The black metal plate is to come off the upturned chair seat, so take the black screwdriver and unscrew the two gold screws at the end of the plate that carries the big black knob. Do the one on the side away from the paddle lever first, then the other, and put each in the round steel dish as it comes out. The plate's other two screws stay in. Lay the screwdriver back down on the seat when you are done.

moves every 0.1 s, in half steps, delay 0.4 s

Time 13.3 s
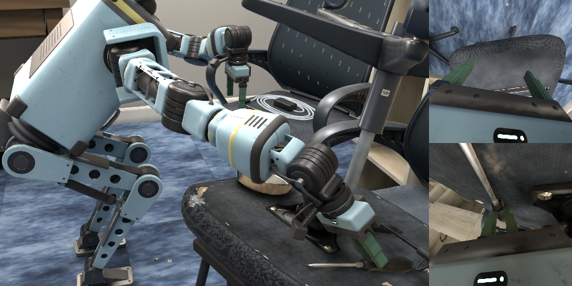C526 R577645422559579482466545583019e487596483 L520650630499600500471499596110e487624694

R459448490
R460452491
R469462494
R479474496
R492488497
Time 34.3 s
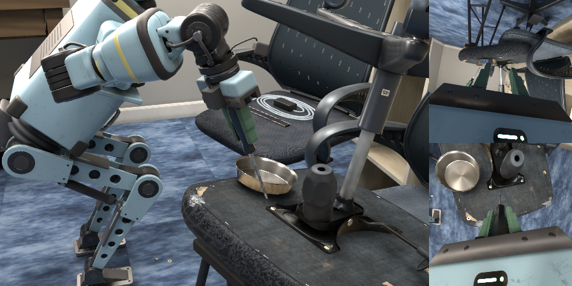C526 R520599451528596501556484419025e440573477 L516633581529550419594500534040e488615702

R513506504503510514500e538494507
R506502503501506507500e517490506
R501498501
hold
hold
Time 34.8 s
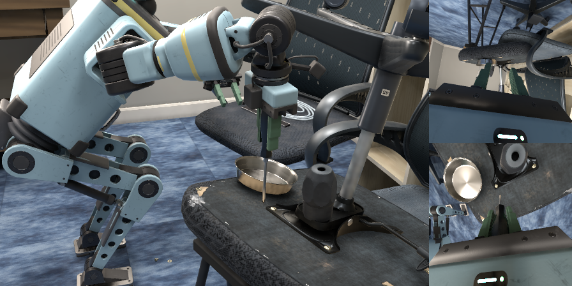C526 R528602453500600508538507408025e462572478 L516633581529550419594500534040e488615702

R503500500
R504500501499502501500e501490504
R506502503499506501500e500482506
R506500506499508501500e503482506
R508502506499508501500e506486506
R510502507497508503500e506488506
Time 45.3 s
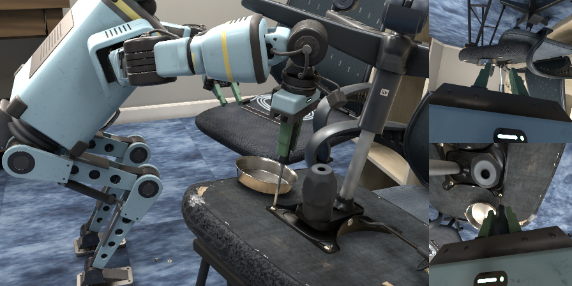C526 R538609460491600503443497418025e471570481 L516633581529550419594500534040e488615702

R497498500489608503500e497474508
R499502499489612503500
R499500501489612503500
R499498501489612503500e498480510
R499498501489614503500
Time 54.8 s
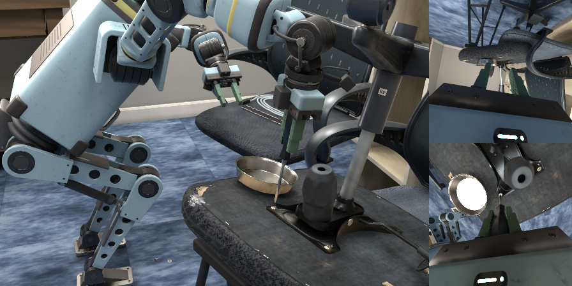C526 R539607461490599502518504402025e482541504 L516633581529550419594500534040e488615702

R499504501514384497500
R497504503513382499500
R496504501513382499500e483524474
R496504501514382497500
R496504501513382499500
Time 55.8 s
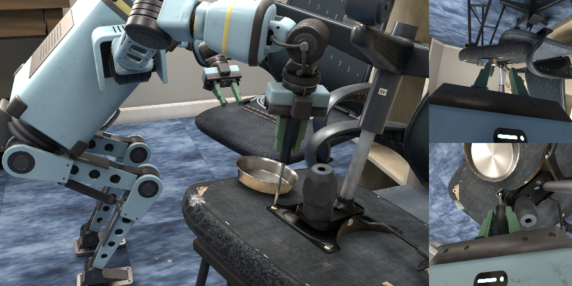C526 R538608461491600502594508534025e472553490 L516633581529550419594500534040e488615702

R496504499511382500500
R497504497511382500500
R497504497511384500500e502520490
R497502497511382500500
R499504499511382500500
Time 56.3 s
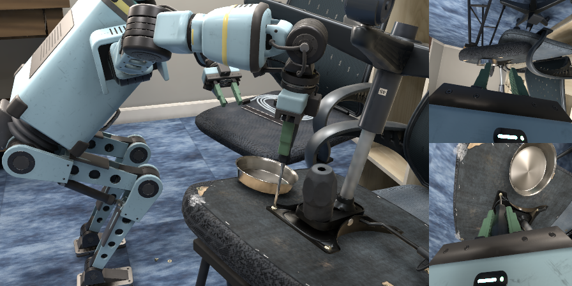C526 R537608461491600502514499599025e470559485 L516633581529550419594500534040e488615702

R500504497511382500500e506518494
R500502497511384500500
R499502499511384500500
R499502499511384500500
R499502499511382500500e503512497
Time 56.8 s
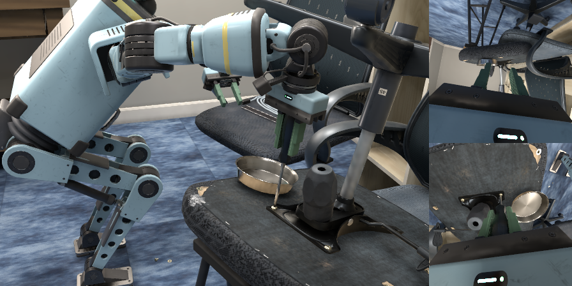C526 R538608460490600502419491558025e470565483 L516633581529550419594500534040e488615702

R500502500510384499500
R500502500510384499500
R500502500511384500500
R500502500508418500500e503504500
R499502499503466500500
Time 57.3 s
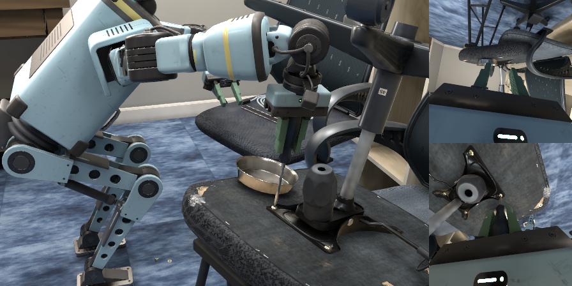C526 R538608460491600502411493455025e471569481 L516633581529550419594500534040e488615702

hold
hold
R501492501
R504486501497508503500
R503486500494548503500e506466514
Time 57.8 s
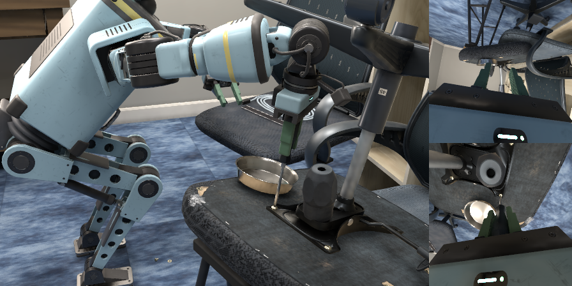C526 R538608460491600503451498413025e471571481 L516633581529550419594500534040e488615702

R500494500491592503500e498466513
R497496497489612503500
R497500497489614503500
R497500500489614503500e496482507
R496498501489614503500
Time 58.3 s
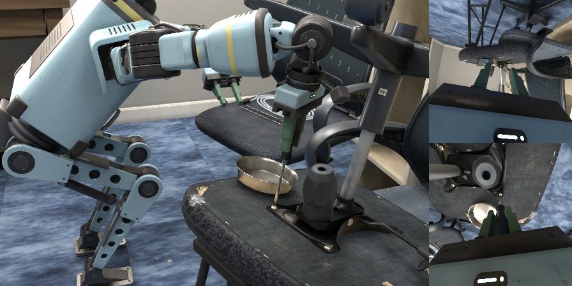C526 R539606460490599502424493435025e473566483 L516633581529550419594500534040e488615702

R496498501487616504500
R496500501487614504500e498478510
R497500503489614503500
R499498504489616503500
R500498503489616503500e503476514
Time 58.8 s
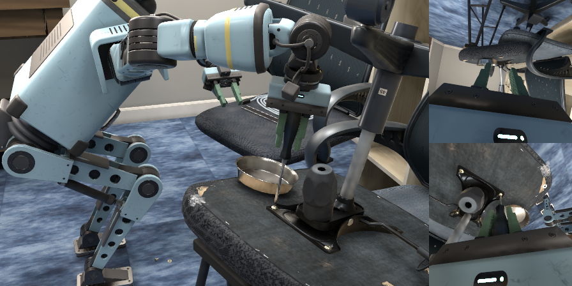C526 R538606460489599502408489537025e472562485 L516633581529550419594500534040e488615702

R500498503489614503500
R499498504489608503500
R500500503489602503500
R503500503490606504500
R503500503489612503500
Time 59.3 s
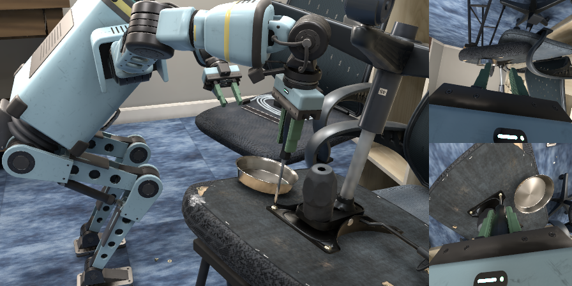C526 R538606461490599503490496599025e472555488 L516633581529550419594500534040e488615702

R501500501489614503500
R503498503489614503500e510474521
R504500501489614503500
R503500500489614503500
R503500500489616503500e518478527
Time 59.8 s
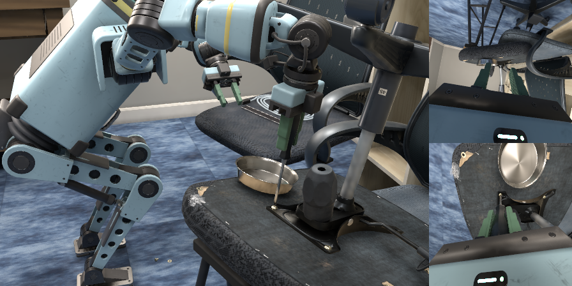C526 R538606462490599503573506569025e473552491 L516633581529550419594500534040e488615702

R504498499487616504500
R504498499487614504500
R503500497489614503500e521482527
R501500496489614503500
R500500497487614504500
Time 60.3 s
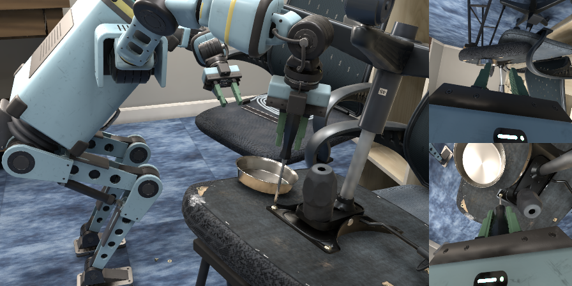C526 R539606462490599503590510457025e478544498 L516633581529550419594500534040e488615702

R499508496491580503500
R497516497
R496516501503472500500e478516472
R497506503507420499500e462524456
R497504503511392497500
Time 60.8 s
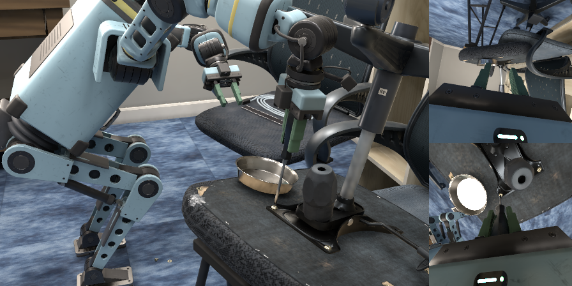C526 R539607461490599502514504401025e483541504 L516633581529550419594500534040e488615702

R497504503514384497500
R497504503514382497500e482524473
R496504501514382497500
R496504501514382497500
R496504501514382497500e486526477
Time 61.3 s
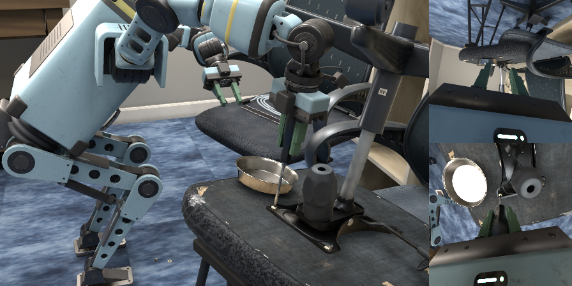C526 R539608461490600502573508432025e476546496 L516633581529550419594500534040e488615702

R494504500513382499500
R494504500513382499500
R496504499513382499500
R496504499513382499500e494524483
R496504499513384499500
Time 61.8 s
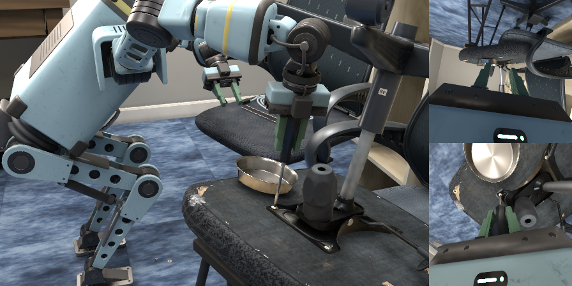C526 R538608462491600502594508533025e472552490 L516633581529550419594500534040e488615702

R496504496513382499500
R496504496513382499500e502524487
R499504496511384500500
R500504497511382500500
R499504496511382500500
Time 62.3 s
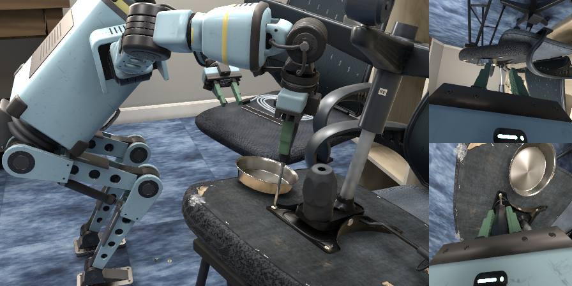C526 R537608461491600502525500597025e470557486 L516633581529550419594500534040e488615702

R500504497511382497500e501516493
R500504497511382497500
R503504497510382499500
R503504497511384500500
R501504499510382499500e504514496
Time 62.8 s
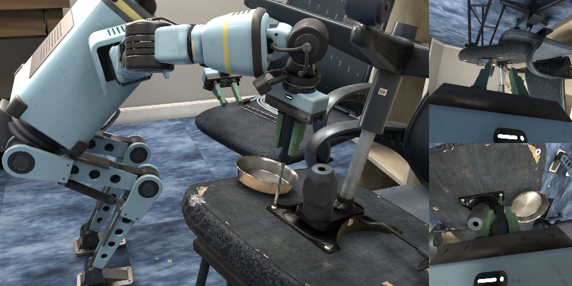C526 R538608460491600502419491558025e470565483 L516633581529550419594500534040e488615702

R501504499511384497500
R501504499511382497500
R503504500510384499500
R501504501507416499500e504504499
R500504500503462500500
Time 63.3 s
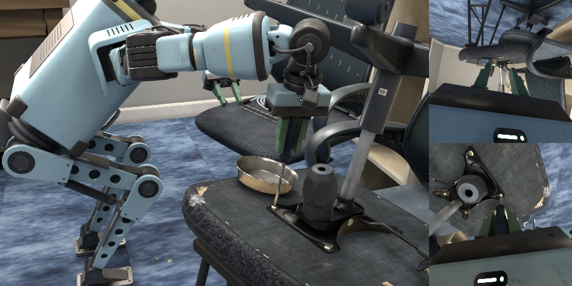C526 R538608460491600502407492465025e471568482 L516633581529550419594500534040e488615702

hold
hold
R501494499
R503486500499506501500
R501486501494544503500e503470511
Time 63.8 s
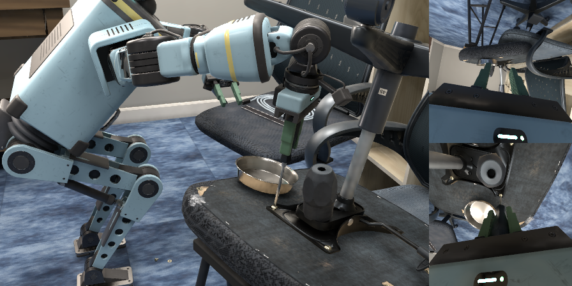C526 R539608460491600502451497413025e472570481 L516633581529550419594500534040e488615702

R497492500491586503500e497466511
R497496497490606501500e494476508
R497500497489608503500
R496500499489608503500
R496498501489608503500
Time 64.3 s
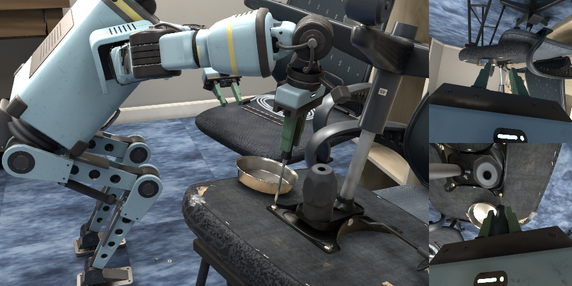C526 R539606460490599502426493434025e473565483 L516633581529550419594500534040e488615702

R496498501489608503500e497480508
R496500501490608504500
R497498503489608503500
R497498503489608503500e500476511
R497500503489608503500
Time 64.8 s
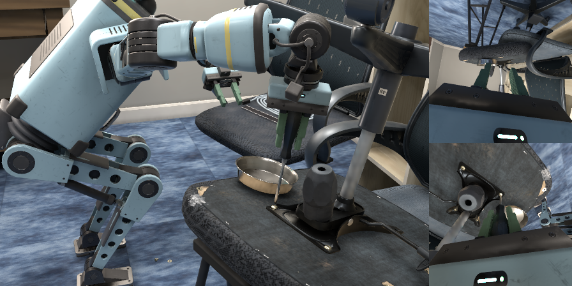C526 R538606460490599502405490529025e471561485 L516633581529550419594500534040e488615702

R500500503489608503500
R500500503489608503500e506476514
R500498503490608504500
R501498504490606501500
R503500503490604501500
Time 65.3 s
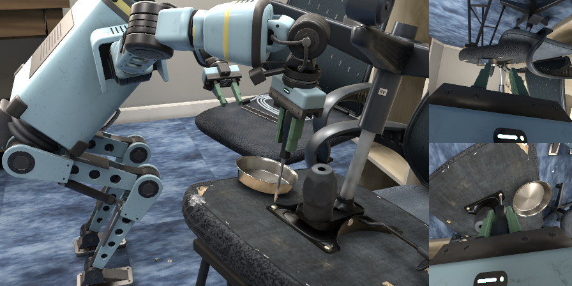C526 R537606461490599502475495597025e471556487 L516633581529550419594500534040e488615702

R503500503489604503500
R503500503489608503500
R501500501489608503500
R501498501491602503500e513478521
R503498500493568501500
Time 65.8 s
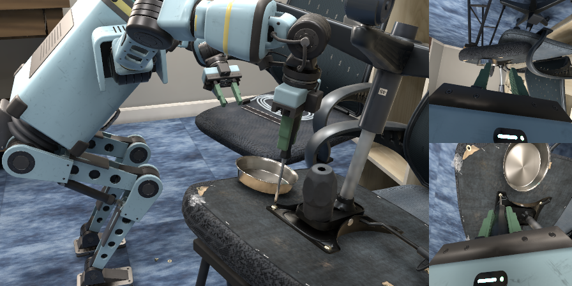C526 R538606462490599503568505573025e473551491 L516633581529550419594500534040e488615702

R503498500497526500500
R500500500
R500500500500500500500
hold
hold
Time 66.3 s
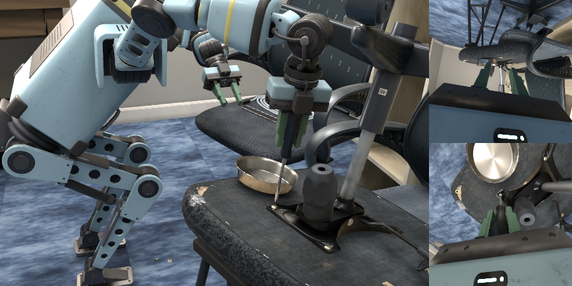C526 R539606462490599503599509510025e475546495 L516633581529550419594500534040e488615702

R499504501
R497508503
R496510501
R497512500500496500500
R497510500504460499500
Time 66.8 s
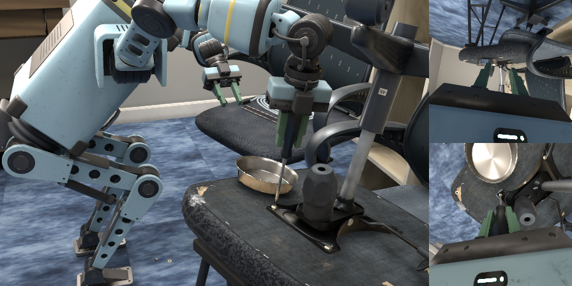C526 R538606462490599503599509510025e475546495 L516633581529550419594500534040e488615702

R496504501510416499500
R494504500513394499500e489526477
R496504499514392500500
R496504499513392499500
R496504499513390499500e495526480
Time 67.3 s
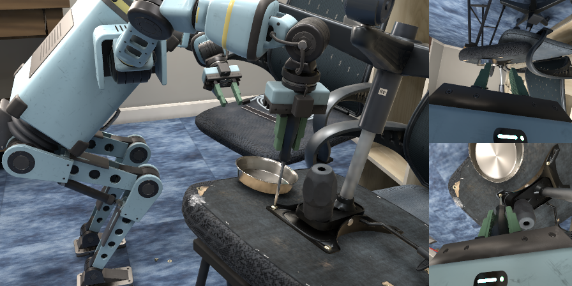C526 R538608462491600501591508540025e472549493 L516633581529550419594500534040e488615702

R497504497513388499500
R499504496513388499500
R499504496513390499500e500524486
R500504497513390499500
R500504497511390500500
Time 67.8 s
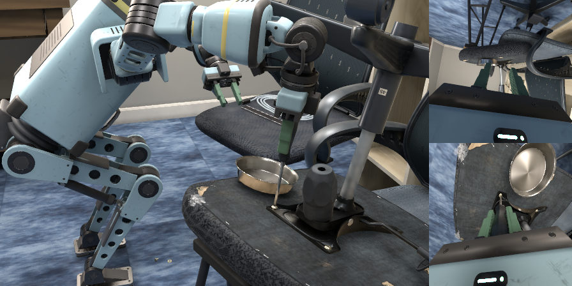C526 R537608461491600502524501597025e470554489 L516633581529550419594500534040e488615702

R500504497513390499500e502522490
R500504497513392499500
R501504499511390500500
R501504499511388500500e506518494
R501504499513390499500
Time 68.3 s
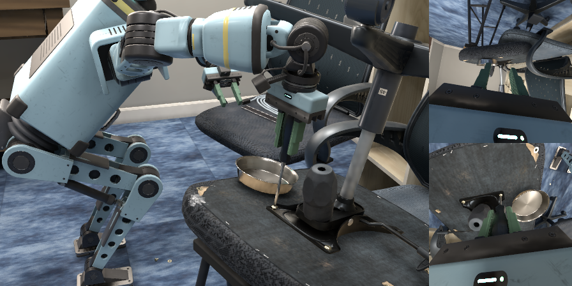C526 R537608460490600502430492571025e470561485 L516633581529550419594500534040e488615702

R500504500511390497500
R501504501510390499500e504514496
R501504501511392500500
R501504501511396500500
R500504500507430499500
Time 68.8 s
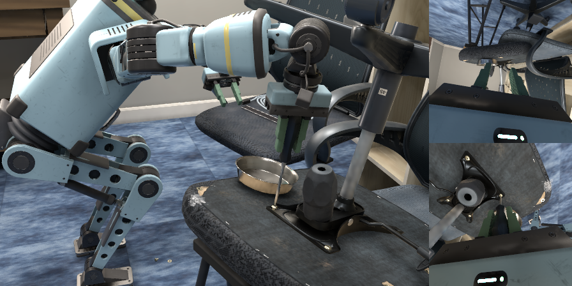C526 R538608460491600502406492466025e471567482 L516633581529550419594500534040e488615702

R499504499503472500500
hold
hold
R500494500
R503486500499506501500
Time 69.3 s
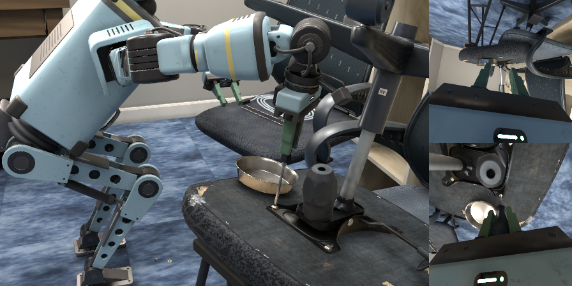C526 R539608461491600502450497413025e472569482 L516633581529550419594500534040e488615702

R503486500494544503500
R499492499491586503500e501480507
R496498499490604501500e496482504
R496498499489608503500
R497500500489608503500
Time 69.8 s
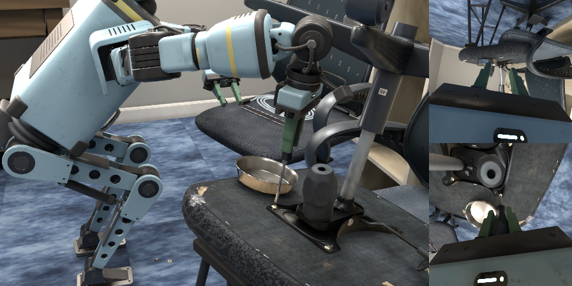C526 R539606460490599502439495421025e473568483 L516633581529550419594500534040e488615702

R496500501489608503500e496484504
R494498503489608503500
R496498504489608503500
R497500503490608504500e498480510
R497500503490608504500
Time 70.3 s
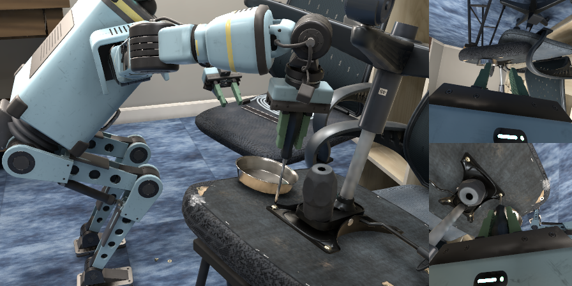C526 R538606460490599502401490509025e472564484 L516633581529550419594500534040e488615702

R499498504489608503500
R499498504489608503500e497478511
R501500504489608503500
R501500504489608503500
R501500504489608503500e503474517
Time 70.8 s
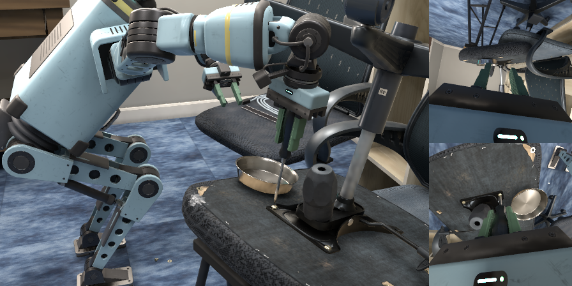C526 R537606461489599502448492585025e471559486 L516633581529550419594500534040e488615702

R501498504489608503500
R501498504489608503500
R503500503489608503500e508476520
R504500501489608503500
R503500500490602501500
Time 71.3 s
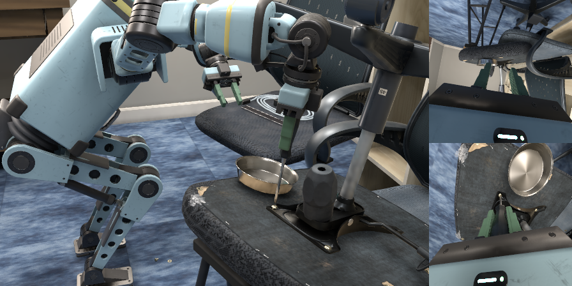C526 R538606462489599503554504584025e472552490 L516633581529550419594500534040e488615702

R500510500494564500500
R497518500499516499500
R496514499504458499500e496508493
R496510496507414499500
R496510496510394499500
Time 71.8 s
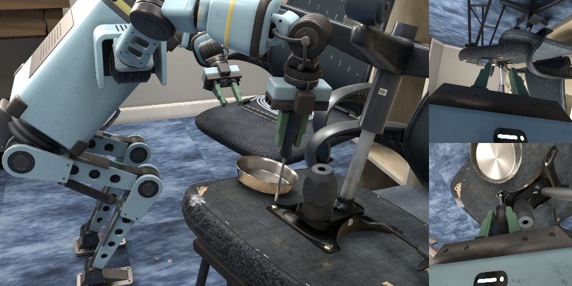C526 R538607463490599503599509512025e474547494 L516633581529550419594500534040e488615702

R496510496511390497500
R496510496511388497500e492524480
R497510494510388499500
R497510494510390499500
R499510493510390499500
